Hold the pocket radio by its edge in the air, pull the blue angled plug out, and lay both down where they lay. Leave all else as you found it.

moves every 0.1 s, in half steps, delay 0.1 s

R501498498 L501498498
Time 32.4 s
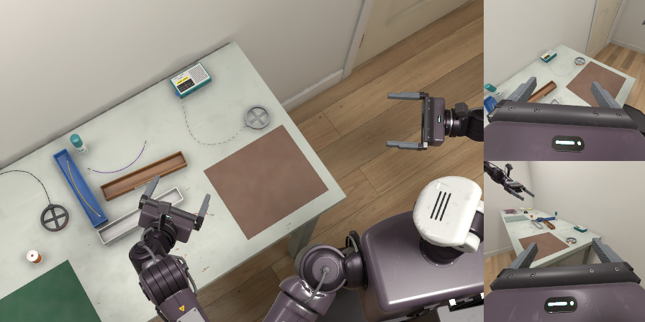C570 R589858407401507508507487599110e699889350 L468843359522550584594512468110e499844251

B501498503
B504493511
R506500499 B509486522
B514479533
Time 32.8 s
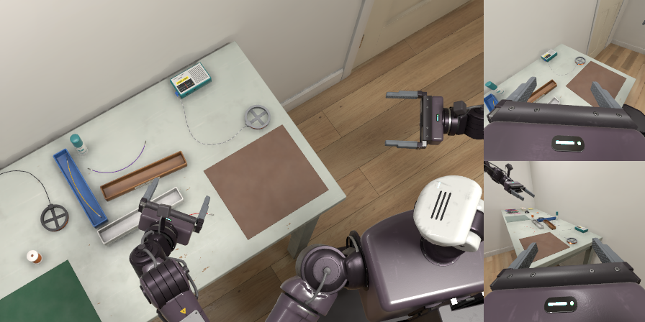C570 R587858408400508506505487599110e699889353 L468844357520550584595512470110e501844251

B518472544
B521467553
B524463560
B527459566
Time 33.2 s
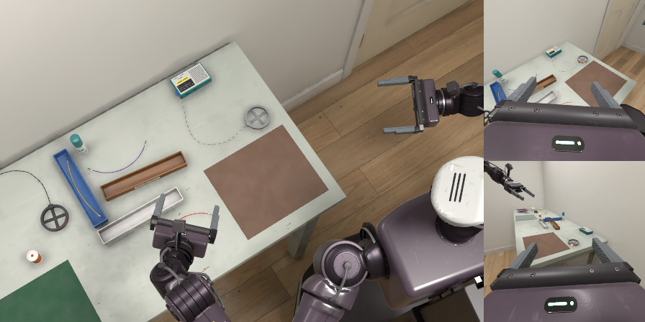C570 R584858417401508492491487599110e702889375 L473843349508550586598512484110e518844248

B530456571
B532454575
B532454576
R500500500 B532454576
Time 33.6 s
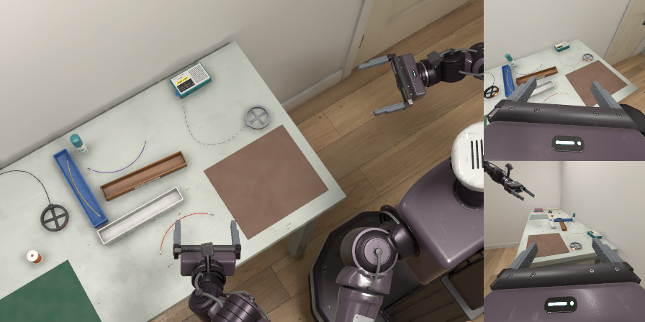C570 R575858430406507467466487593110e698889423 L484843336486550585599512509110e556844250

B531455574
B530456571
B528459566
B525463560
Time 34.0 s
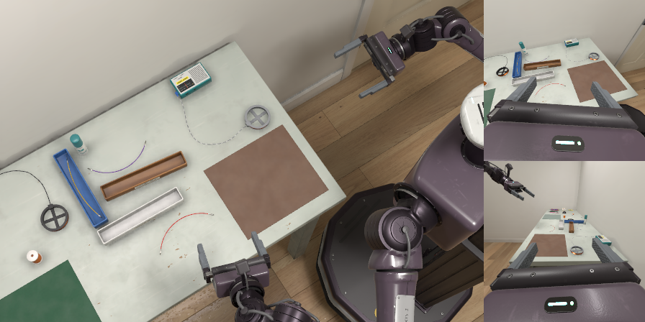C570 R563858439416507447446487583110e685889459 L496843327467550580594512531110e585844260

B521468552
L502500497 B517473544
B513479534
B509486523
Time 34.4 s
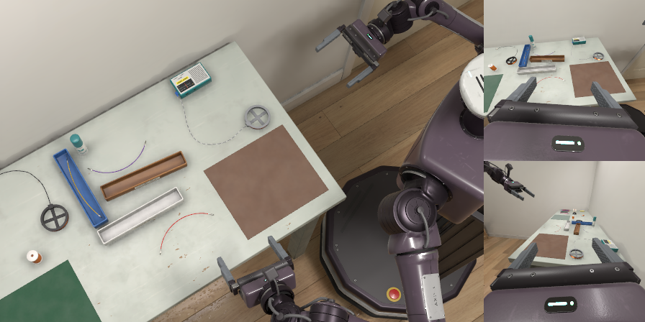C570 R556858442423507436436487576110e675889477 L504843323457550575590512543110e599844267

B505493512
hold
hold
hold
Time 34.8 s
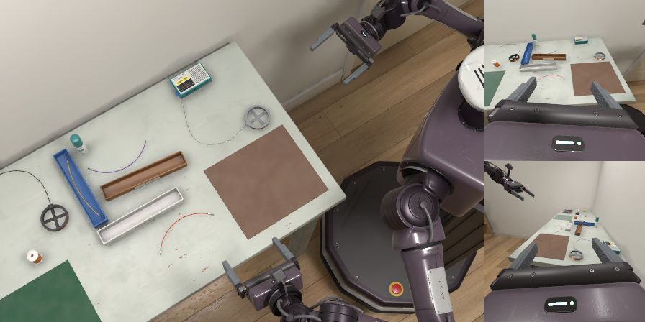C570 R554858443425508434434487574110e671889483 L505843322455550574588512546110e604844270

hold
hold
hold
hold
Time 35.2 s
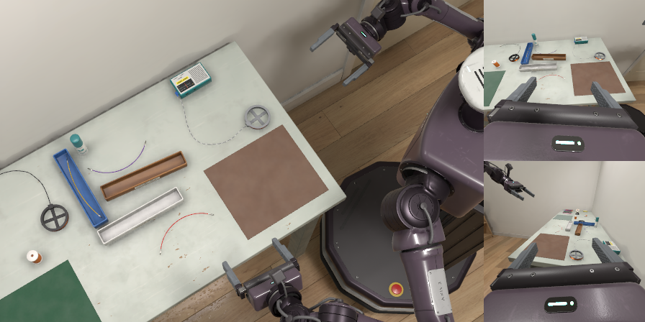C570 R554858443425508434434487574110e671889483 L505843322455550574588512546110e604844270

hold
R488502506501502498486 L499500512500500497460
R469506511502502494500 L495504526499502492460
R443512519506504489500 L488512549499502484460
R419518526509506485500 L482516567500502477460
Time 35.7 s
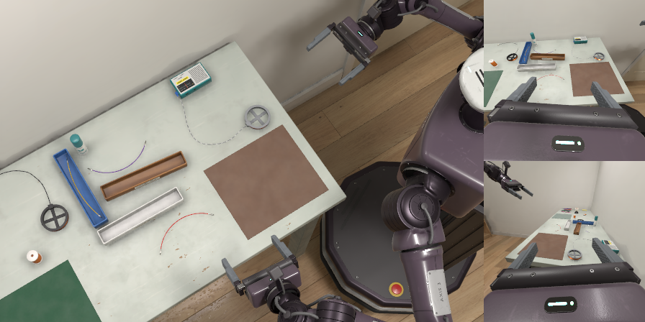C570 R549859444425511435434488574110e663888487 L504844326458552574589508545096e600842269

R407522529509508482500e402482533 L479518577500504474460
R404524530509508479500e399480523 L477518579501504473460
R405526528511510479500e398472517 L480518578501504473460
R406526526511510479500 L483518578499504472470
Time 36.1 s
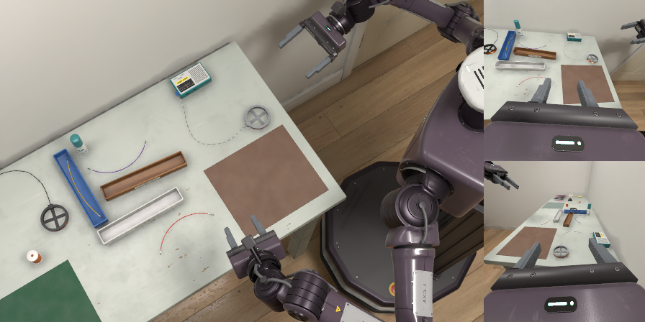C570 R527865451424526440437492577096e641883493 L499849343472560575590489542038e582837269

R405530525511510476500 L485516579499504472500
R405534525512512474500 L485516579499504472500
R407538522514512473500 L486518577499504472500
R408542518515512471500 L487518576500504470500
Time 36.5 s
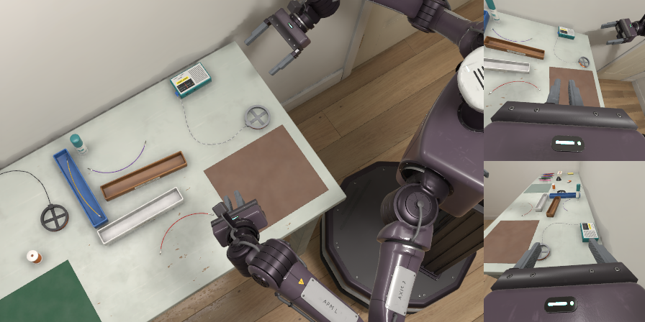C570 R505872456427545449442497581096e619872494 L494853361489565575587470539015e563832274

R413546514516512469500 L487516573500504470500
R421546510515514471500 L489514570499504472500
R436544504514512475500 L494512564500504474500
R452540501512508481500 L497510553500502480500
